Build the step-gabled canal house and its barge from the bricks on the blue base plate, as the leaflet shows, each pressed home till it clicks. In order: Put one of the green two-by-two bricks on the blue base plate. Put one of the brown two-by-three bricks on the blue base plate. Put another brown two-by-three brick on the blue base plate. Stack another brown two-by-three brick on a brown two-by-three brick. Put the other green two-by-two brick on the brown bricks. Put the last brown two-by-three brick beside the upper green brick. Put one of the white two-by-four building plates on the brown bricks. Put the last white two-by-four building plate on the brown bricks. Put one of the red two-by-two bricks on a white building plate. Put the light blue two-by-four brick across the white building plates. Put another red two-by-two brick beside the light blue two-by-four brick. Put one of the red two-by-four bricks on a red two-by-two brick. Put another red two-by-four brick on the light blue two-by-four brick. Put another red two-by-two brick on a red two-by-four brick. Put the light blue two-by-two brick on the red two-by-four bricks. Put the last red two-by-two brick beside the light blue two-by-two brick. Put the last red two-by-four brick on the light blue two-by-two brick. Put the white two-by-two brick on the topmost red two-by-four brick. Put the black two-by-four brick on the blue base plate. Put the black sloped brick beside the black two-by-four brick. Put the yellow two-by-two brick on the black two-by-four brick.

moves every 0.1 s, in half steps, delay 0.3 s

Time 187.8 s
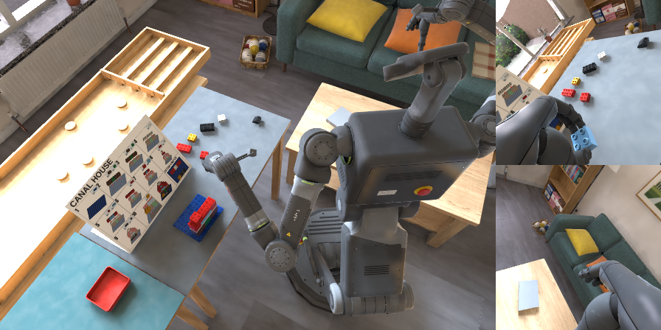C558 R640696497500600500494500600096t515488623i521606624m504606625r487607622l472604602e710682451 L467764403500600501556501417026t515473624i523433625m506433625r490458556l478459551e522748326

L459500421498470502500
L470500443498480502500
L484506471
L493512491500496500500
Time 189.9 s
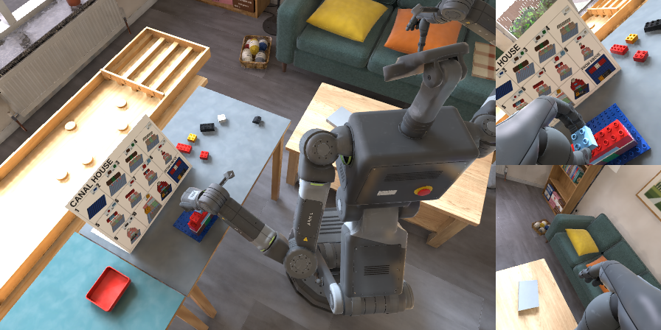C558 R640696497500600500494500600096t515488623i521606624m504606625r487607622l472604602e710682451 L451767373500600500584500446026t515473624i524433625m506433625r490458556l478459551e533747322

L500514500
L500510502
L500508502
L502506502
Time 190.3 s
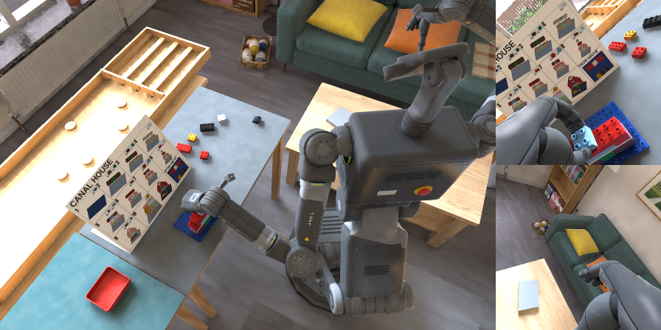C558 R640696497500600500494500600096t515488623i521606624m504606625r487607622l472604602e710682451 L451771373500600500584500446026t515473624i524433625m507433625r490458556l478459551e534748323

L502504502
hold
hold
L500506502t503470488
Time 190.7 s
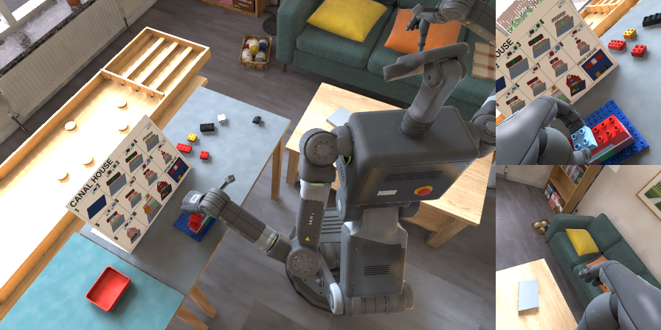C558 R640696497500600500494500600096t515488623i521606624m504606625r487607622l472604602e710682451 L451773373500600500584500446026t515473624i524433625m507433625r490458556l478459551e535749324

L500512502
L502518502
L502522502t504468488i498516495m499515494
L500518502t504467487m499516494
Lt504465486i497517495m499517494
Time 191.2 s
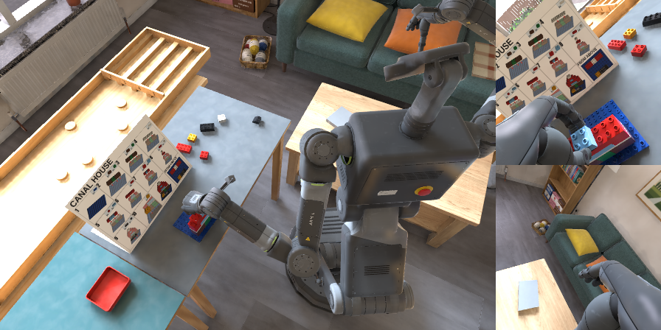C558 R640696497500600500494500600096t515488623i521606624m504606625r487607622l472604602e710682451 L451773373500600500584500446025t515474624i524433625m507433625r490458556l478459551e535749324

L500510502i498516495m499517493
L500504502
L500504500
hold
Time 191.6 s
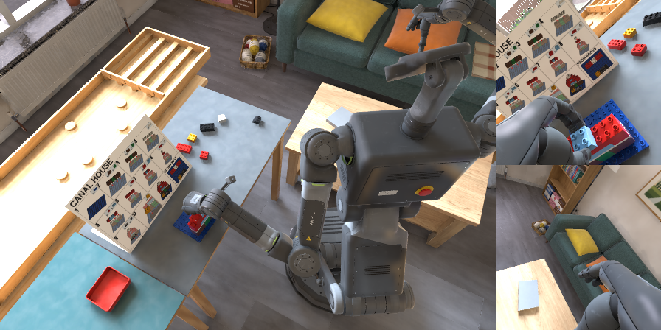C558 R641696497499600500494500600096t515488623i521606624m504606625r487607622l472604602e710682451 L451774373499600500584501446025t515473624i523433625m506433625r490458556l478459551e536749324

hold
L500502502t503474491i498512496m500513495
L500500502t501491498i499504499m500505499
Lt500501500i500499500m500499500
L502496502t500501500
L501478504t500501500i500498500m500498500
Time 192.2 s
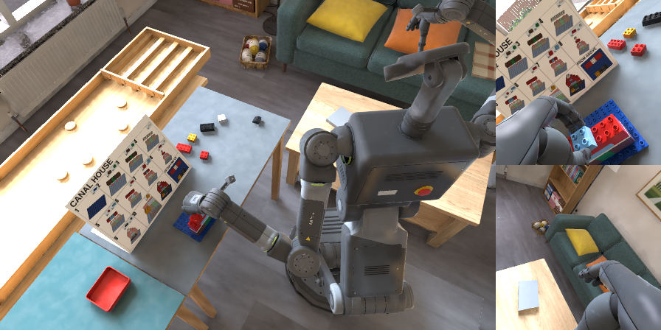C558 R640696497500600500494500600096t515488623i521606624m504606625r487607622l472604602e710682451 L451774373500600500584500446025t515474624i524433625m506433625r490458556l478459551e536749324

L500458512t500502500i500498500m500498500
L495458546500494500500t500506500i500494500m500495500r500501501l500501501
L492474586500490500500t500507500i500494500m500494500r500503503l501502503
L489488616500484500500t500505500m500495500r500502506l501502505
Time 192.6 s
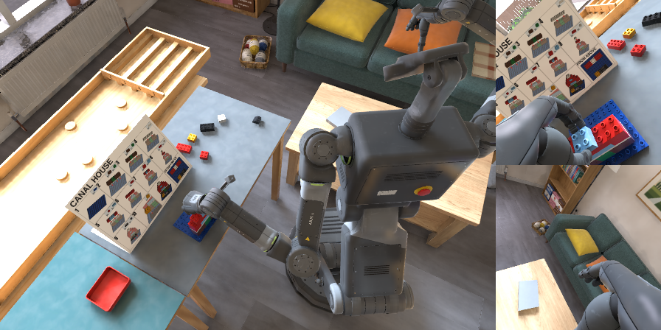C558 R640696497500600500494500600096t515488623i521606624m504606625r487607622l472604602e710682451 L452773373500600500584500446030t515476624i524431625m506431625r490458556l478459551e535748323

L488494626498482500500
L490496628500480500500
L490498628500478500500r500500502l500500502
L489498630500478500500r500500502
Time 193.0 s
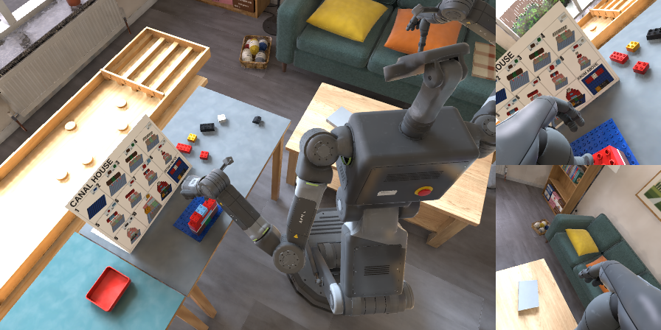C558 R640696497500600500494500600096t515488623i521606624m504606625r487607622l472604602e710682451 L450767388500600500588500452042t514482624i524425625m506425625r490460559l479461553e524750329

L489498630500478502500r500500502l500500502
L489498630500480502500r500500502
L491500628500482500500r500500502l500500502
L491514618500484500500r500500502
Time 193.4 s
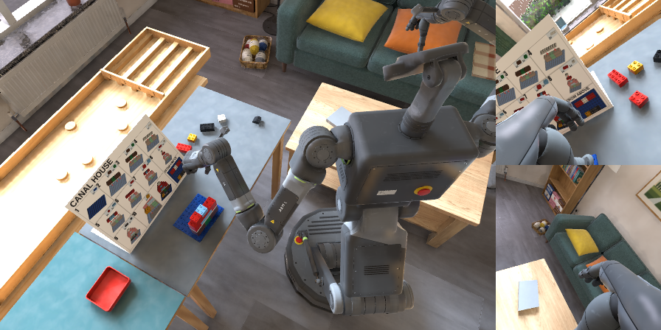C558 R640696497500600500494500600096t515488623i521606624m504606625r487607622l472604602e710682451 L448767414501600500594499466043t514483624i524425625m506424625r490460563l479461557e506755346

L494536598500488500500
L497568560500492500500
L501590520
L502588498
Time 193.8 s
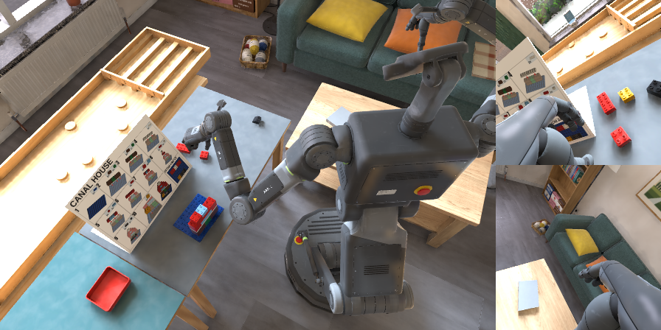C558 R640696498500600500494500600096t515488623i521606624m504606625r487607622l472604602e710682451 L446767437500600500597500477043t514483624i524425625m506424625r490460565l478461559e493754368

L503566496e521514481
L502536498
hold
hold
